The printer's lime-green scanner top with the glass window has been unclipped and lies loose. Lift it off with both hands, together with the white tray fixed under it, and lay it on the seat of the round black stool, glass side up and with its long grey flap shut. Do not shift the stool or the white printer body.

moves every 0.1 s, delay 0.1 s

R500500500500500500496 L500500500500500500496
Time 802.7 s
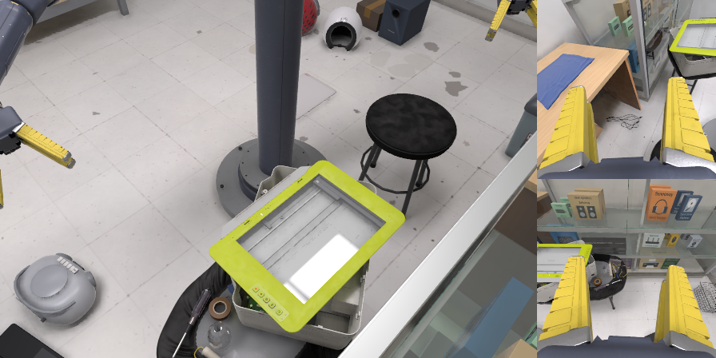C550 R394645369564531430425507434110e366611495 L665649498487536408403514519110e636619631

R503503500502500500500 L496502496500501498500
R508507500504500500490 L489506490500504495490
R515512500507499500500 L481510482500507491500
R520516501509498500487 L473514477501509487488
R523519501511499500500 L469516473501510485500e500516478
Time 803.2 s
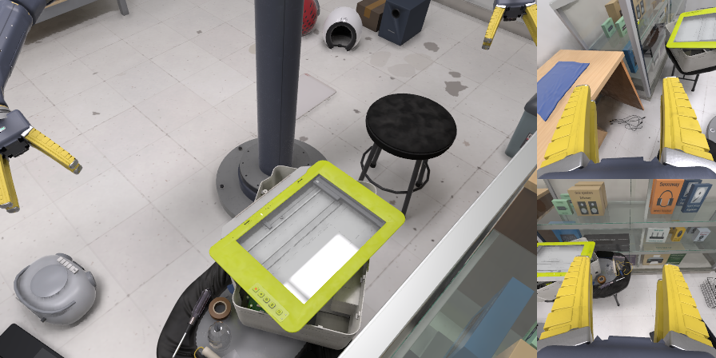C550 R400650369565538434426513434094e366609492 L657653491484539409408527528094e637623625

R523520501512499500491 L468517472500511485491
R524520501512498500500 L468518471501511485500
R524520500512498501491 L468517471501511485491
R524520501512499501500 L468517471501511485500e494520471
R524520501511499500492 L467518472501511485492e491522470
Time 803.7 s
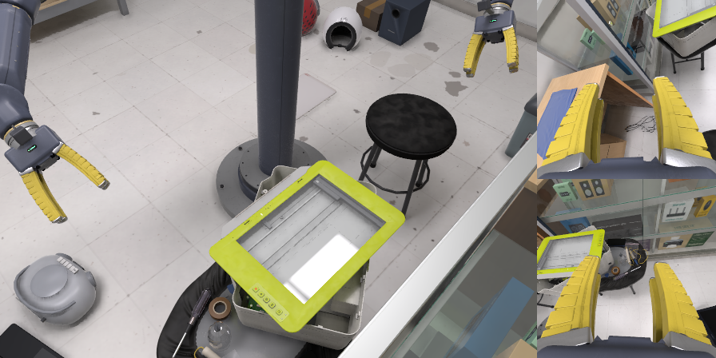C550 R414661369566552446427527437078e366603483 L639663475477545414427551546078e635634610

R524520501512498500500 L467517472501511485500e491520469
R524520501512498500492 L468517471501511485491
R524519501512498501500 L468517471501511485500
R523520502512499501491 L468517471500511484491
R523519500511499500500 L468517471500511484500
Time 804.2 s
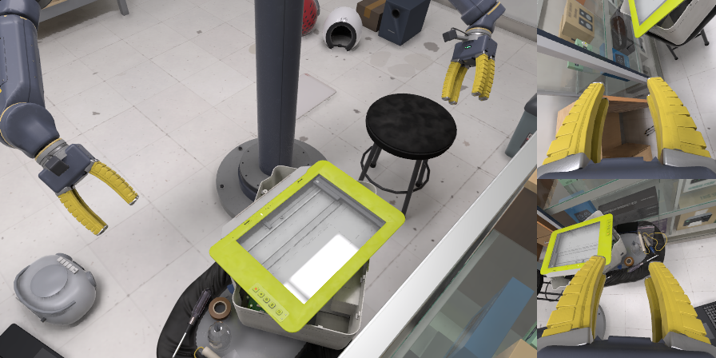C550 R427672370567562460429540443059e370602471 L621673459474554420456568559058e629644592

R524520501512498500491 L468517472501511485492
R524521501512498501500 L468517472501511485500
R524520501512499501495 L468517472501511485495e482514464
R524520501512499500500 L468517471501511485500e480512464
R523520501511498500500 L469518471501510484500e482510463
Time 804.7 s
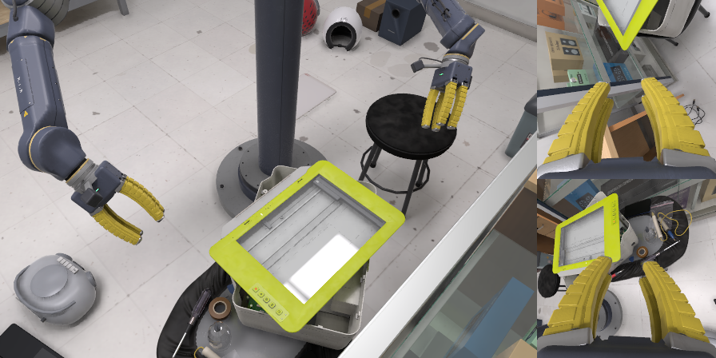C550 R440684370568570477430552451047e380608460 L604682442475562426491575566047e621651572

R523521501511498500500 L469518471501510484500e482507464
R523521501512499501500 L469519471501511485500e481506464
R523521501512499501500 L471520471501511485500e481504464
R523521502511499501500 L472521471500511485500
R521522502511499500500 L474522472500510485500
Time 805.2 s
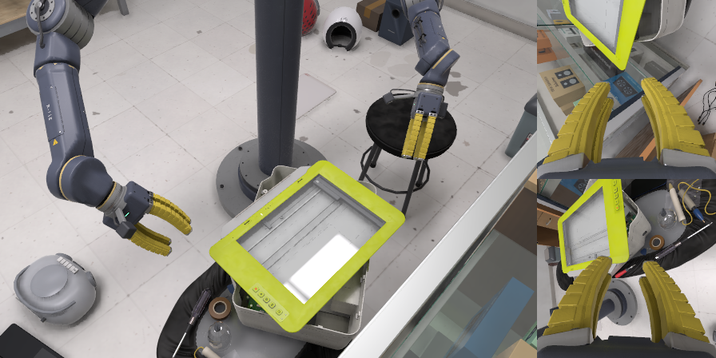C550 R453695371568573495431562462047e395615450 L587693426479570431527572565047e611654552

R519521502511498500500 L477523474501510486500
R516517501508498501500 L483522479501507490500
R512513501 L491518484500503495500
R507508501 L495511491
R502503500
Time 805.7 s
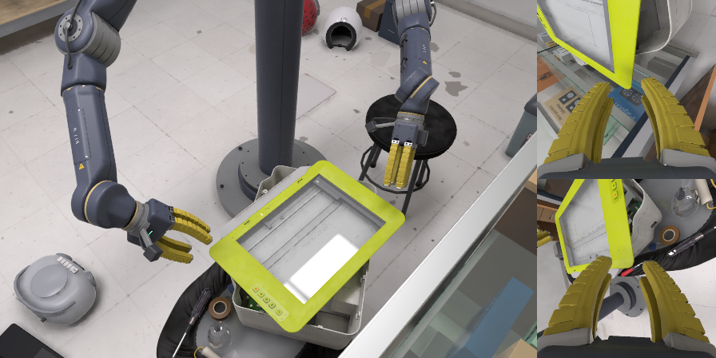C550 R461704372568573505432566468047e407620444 L579704415483573434544566561047e603654539

hold
hold
R501501500 L500501500
R505506500 L499506496
R509512500 L498512491
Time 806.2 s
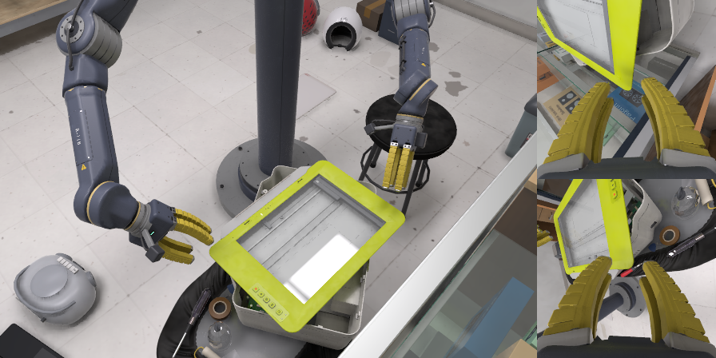C550 R462705372568573504431565468047e408621444 L579705415483573434544566561047e602654539

R513516500500501500500 L497516487
R514517501 L496516485
R514515501 L495514485
R514512501500500500500 L495512487
R512509501 L497509489
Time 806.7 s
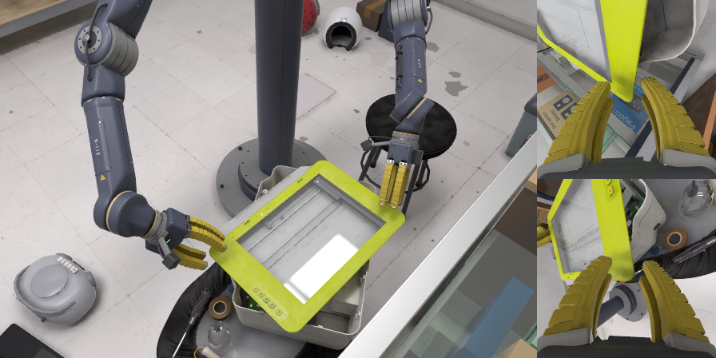C550 R469713372568573504431566468047e416625443 L577713407483573434544566561047e598652530

R511508502 L497507490
R509507501 L497507492
R507505501 L497505493
R504503501
L500501499
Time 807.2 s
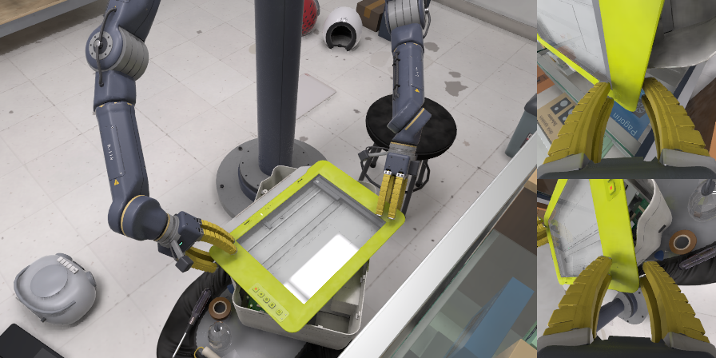C550 R473716373568573504431566468047e420627443 L576716403483573434544566561047e595650525

R500500500
R500500499500500500460 L500500500500500500460
R500500500500500500460 L500500500500500500460
R500500500500500500460 L500500500501500500460
hold
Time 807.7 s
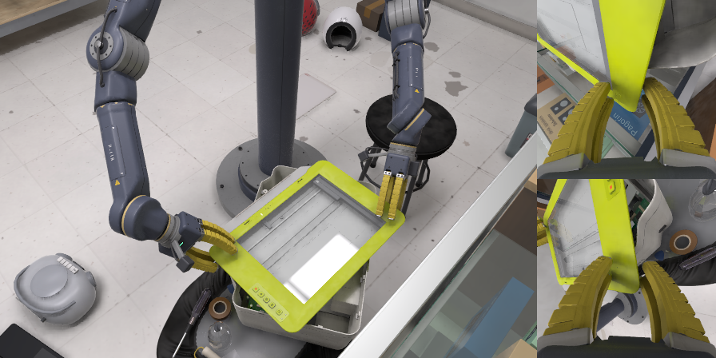C550 R473716373568573504431565468037e420627443 L576716403483573434544565562047e595650525

R500500500500500500463 L500500500500500500500
L500501500500500500460
L500500500500500500469
L501501501
R499501498
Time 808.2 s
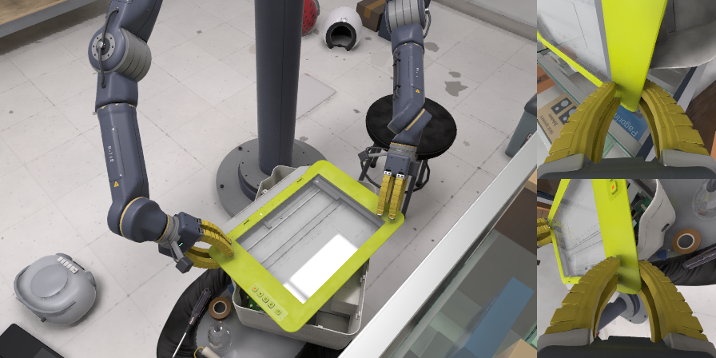C550 R474716374570571506433568470020e422627442 L575716403482572433543567560022e595650525

hold
hold
hold
hold
hold
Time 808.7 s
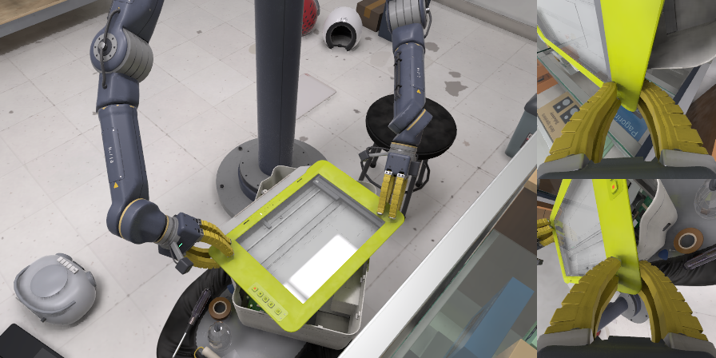C550 R474716374570571507434569470019e422627441 L576716403481571432542568560021e596650525

hold
R497503496
hold
R497503496
hold
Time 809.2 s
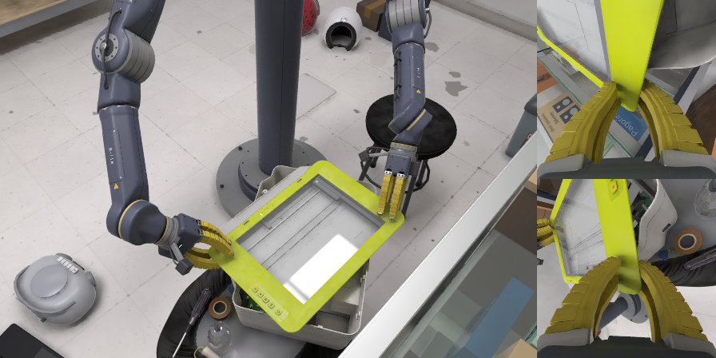C550 R474716373571570507434569470019e423627441 L576716403481571432542568560021e596650525

hold
R497498497 L501496500
R497492498 L501490500
R497484498 L501481501
R498478499 L502476502
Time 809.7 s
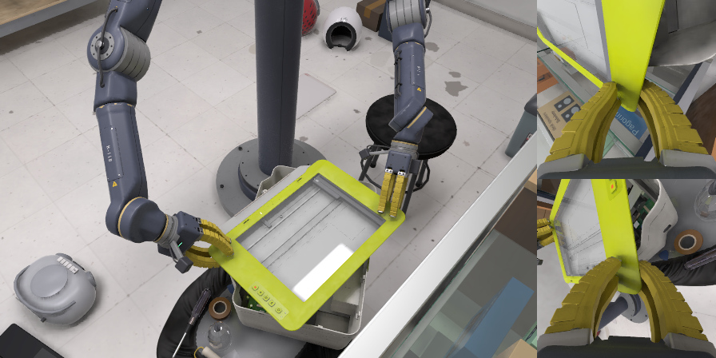C550 R474712373570571507434569470018e419626442 L576712403481571432542568560021e597651527

R499478501 L503477503e508499503
R500482503 L504481504
R499490501 L504489503
R498497499
hold
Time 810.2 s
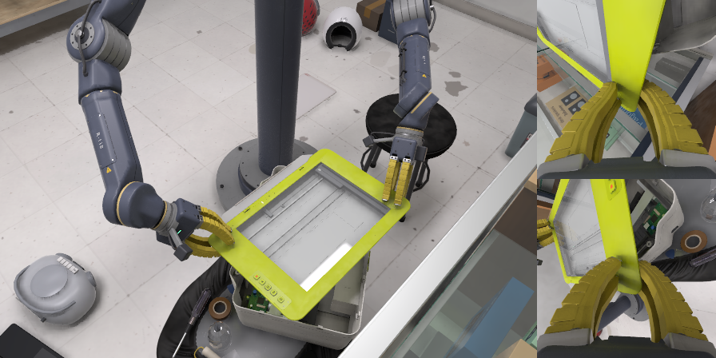C550 R475704375571570507434569470018e411623444 L576704404481571432542568560020e600651529

hold
R502500503 L505499507
R507500510496500504500 L510499516503499496500
R513500518496499504500 L516499527503498497500
R518500522497498504500e486503513 L520499534503497497500
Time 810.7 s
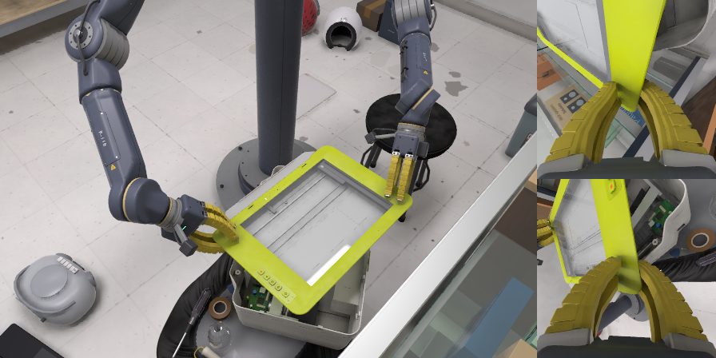C550 R479704379571570508435569469018e408624446 L580704411482571432541569560020e603653536

R524500528497498504500 L525499541503497497500
R527499532496498504500 L528499546504496497500
R528499534496497504500 L529499548504496497500
R529499534496497504500 L529499548503496496500
R529499535497497504500 L529500548503496496500e519497544
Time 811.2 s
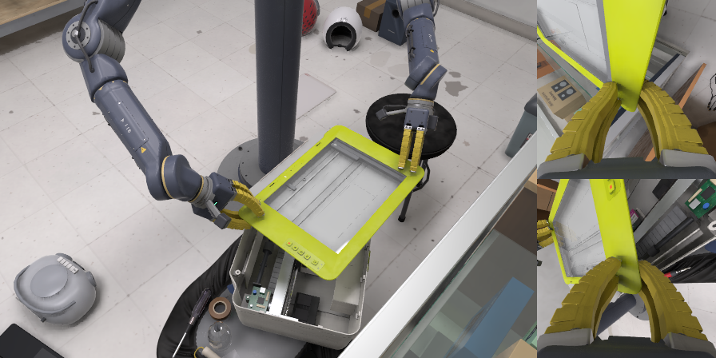C550 R495704397570571511436568465018e405627452 L593704435486571431537569563020e612655562

R529498535497497503500 L529499548504496497500
R530499534496497503500 L529499548504496497500
R530499535496496503500 L529499549504496497500
R530499535496496503500 L528500549504496497500
R529499534496496504500e507509505 L528500548504496497500
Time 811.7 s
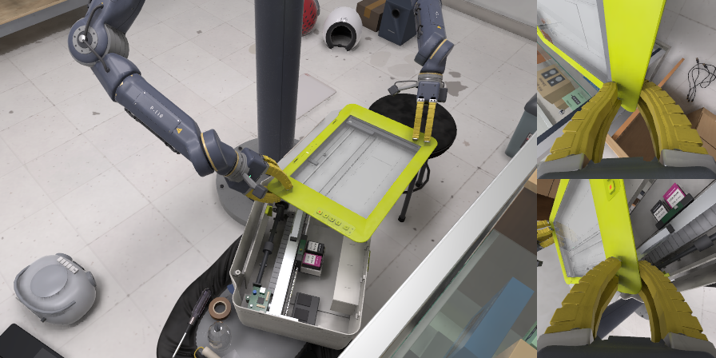C550 R512704417569570516439569461018e406631456 L608703461490571430533569565020e622650588

R530499535496496504500e509510505 L528499549504496497500
R531499535496496503500 L529499549504496497500
R531499535496496503500 L529499549504496497500
R530499535496496503500 L528499548504496497500
R530499536496497503500 L529499549504496497500
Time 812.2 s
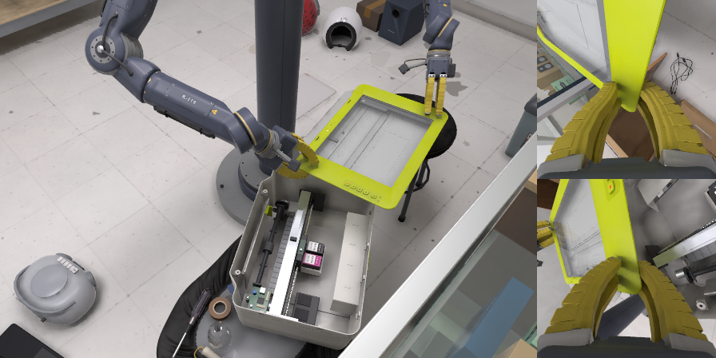C550 R529703437568570521442569458018e413638459 L622703487495571429528569567020e629638612

R531499536495496503500 L529499549504496497500
R531499535495496503500 L528500549504496497500
R531499535496496504500 L528500549505496497500
R531499536496496503500 L528499549505496497500
R532499536495496503500 L529500549505496497500
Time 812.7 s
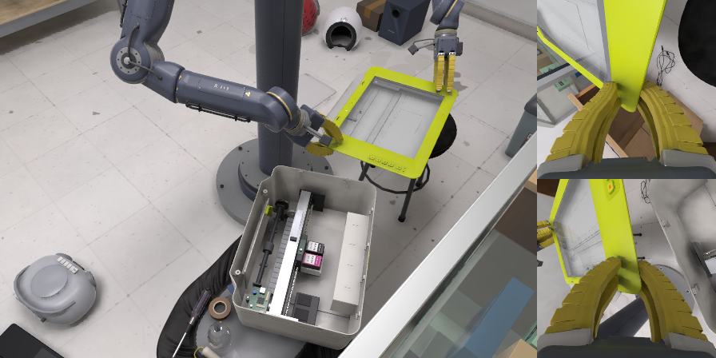C550 R547703457566570526444569454018e425646462 L636702513500571429524569569020e634620632

R532500536495496503500 L528500550504496497500
R532501536495496503500 L528501550505497497500
R532502536495496503500 L528502549505497497500
R532503536495496503500 L528504549505497498500
R532504536495496503500 L528506550505496498500
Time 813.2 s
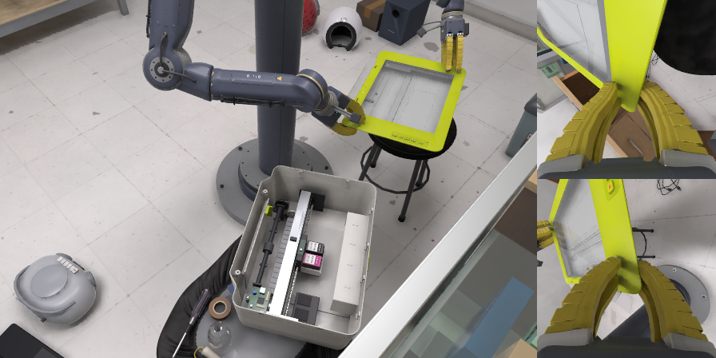C550 R565703477565570530448569450018e441654469 L651703540505570429519569570020e639601643

R532506536495496503500 L528508549505496497500
R532509535495496502500 L528510548505497497500
R532513535495497502500 L527514548505497497500
R530518535495497503500 L526519547505497498500
R529523533495497503500 L525524545505497498500e498503500
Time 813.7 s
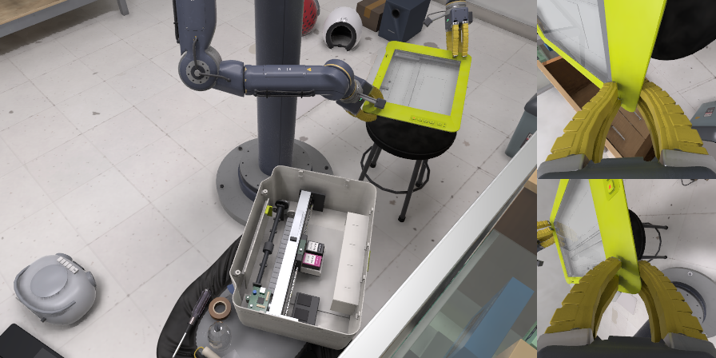C550 R583709497563570534451569447017e460660478 L664709565509570429514569571019e642592645

R526532528495497503500 L522533539506497497500e495515498
R520539523 L518541533506497497500e493527493
R512546515494499502500 L513548521
R505551507 L508552512
R501553502 L504553507
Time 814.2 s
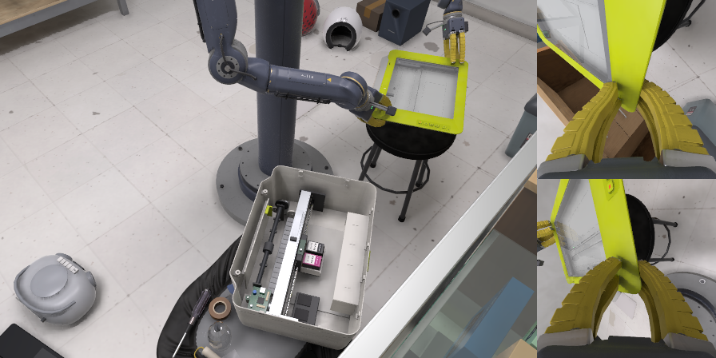C550 R593732508562570536454570445017e475662489 L671732579511570429512570571019e638610637

R500551501 L503551505
R500545500 L503545504
R500536500 L503536504
R500526500 L503525504
R499518499 L503517504
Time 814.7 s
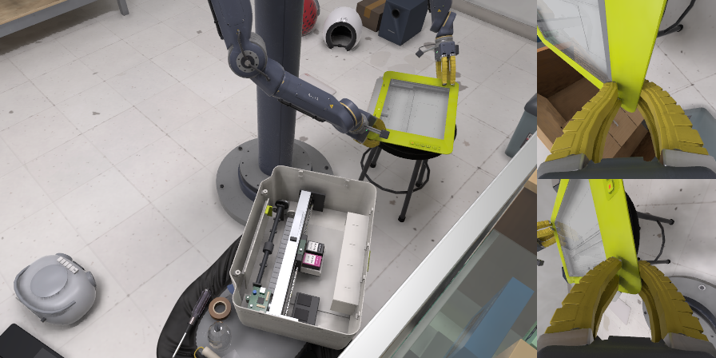C550 R593753509562570536454570445017e487661495 L672753580511570430512569571019e630632621

R499513498 L503513503
R500511498 L503510502
R500508498 L503506502
L503504502
hold
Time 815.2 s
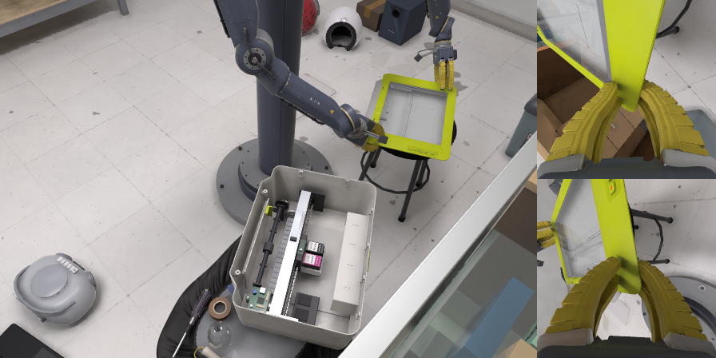C550 R593756509561570536453569446018e490660497 L672756580510571431511568572019e628636617

hold
R499506499 L503505502
R499508499 L503507502
hold
R500507499
hold
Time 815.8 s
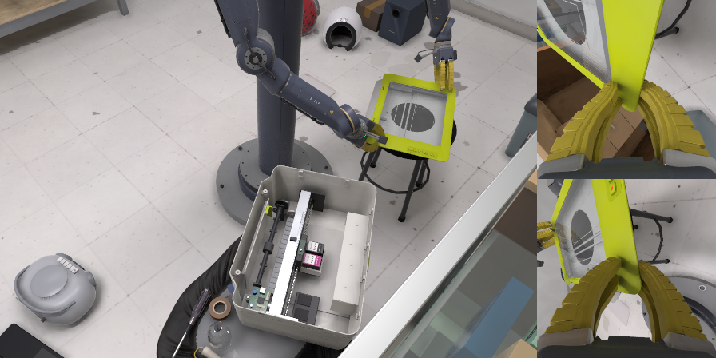C550 R593756509561570536452569446018e491660497 L672757580510571431511568572018e628637616

hold
R500507499494499502535 L503506502504499496536
hold
hold
hold
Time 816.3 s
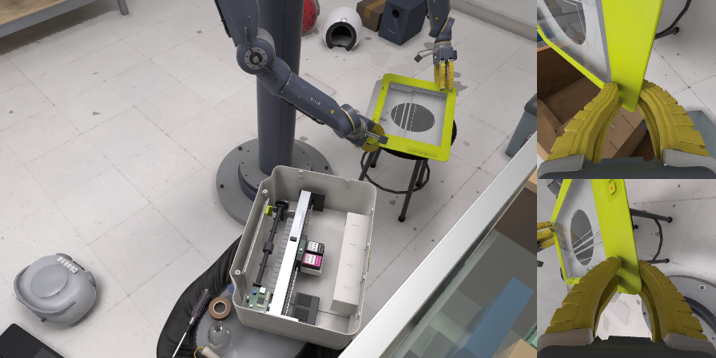C550 R593757509561571536452569445022e491660497 L672757580510572431512568572024e628637616

R501506500
hold
L500501500
hold
R499499500
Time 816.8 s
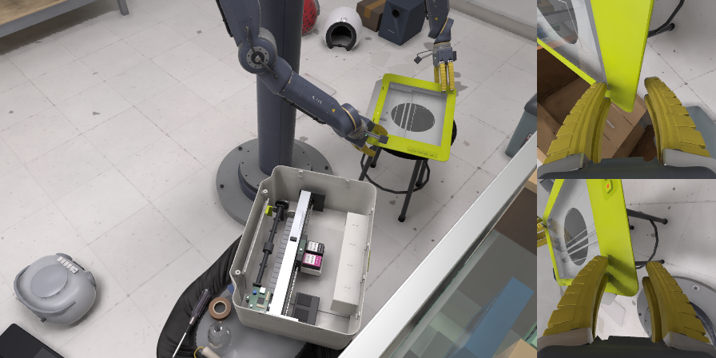C550 R593758509560573533452566442057e492660497 L672758580513573433513566574057e628637616

R496497498 L499497504
R493494495 L499493509
R488488492 L498488516
R484483490 L498483518
R484475490 L498475519
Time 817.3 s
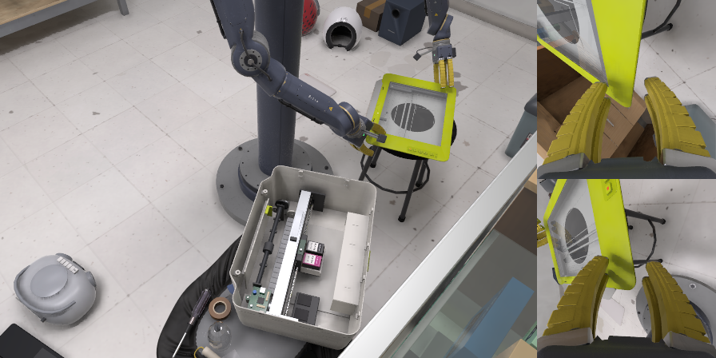C550 R589754506560573533451565442057e481662493 L672754585513574434513565575057e629630625

R486469492 L498468516
R489468494 L499467512
R493470496 L499471508
R496477498 L499478505
R497484499 L499484504
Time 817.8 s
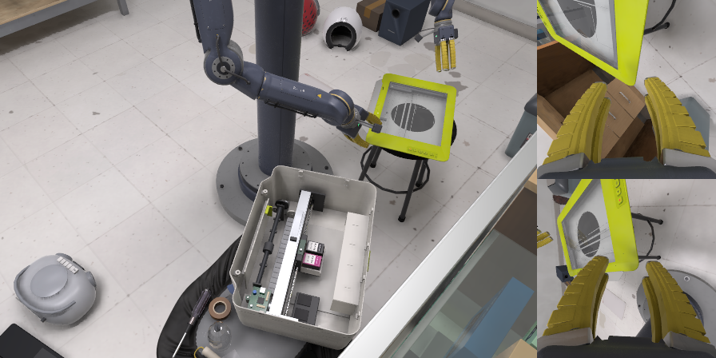C550 R583738502560573532451565442057e467662486 L671738592514574434513565575057e635613639

R498492499 L500492502
hold
L500500499
hold
hold
hold
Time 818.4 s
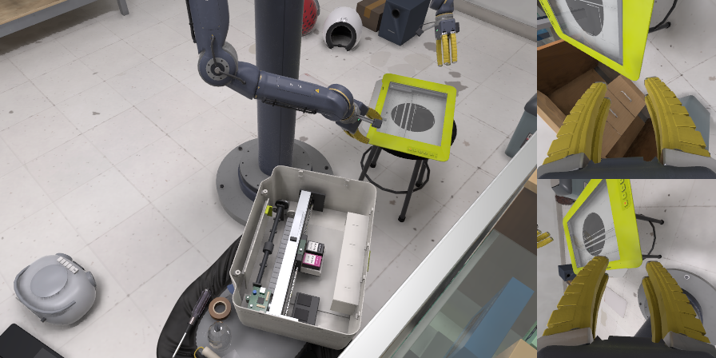C550 R582736502560573533452566442057e466662485 L671735593513573433513565575057e635611640

R501500501
R502499502
R502499502
hold
hold
hold
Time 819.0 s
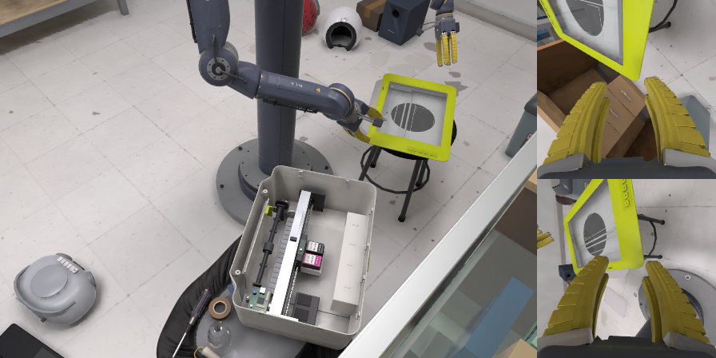C550 R583735502560573533452566442057e467662486 L671735593513573433513565575057e635611640

hold
hold
hold
hold
hold
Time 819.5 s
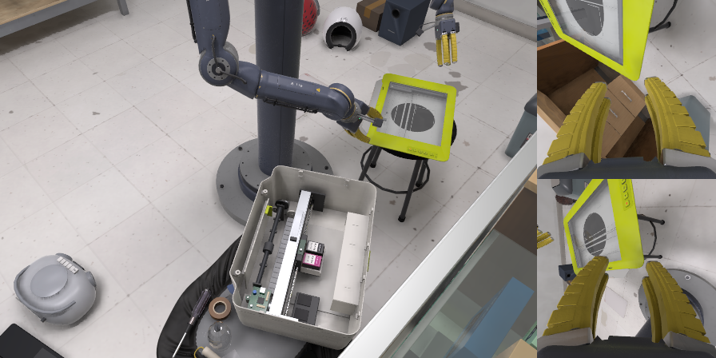C550 R583735502560573533452566442057e467662486 L671735593513573433513565575057e635611640

hold
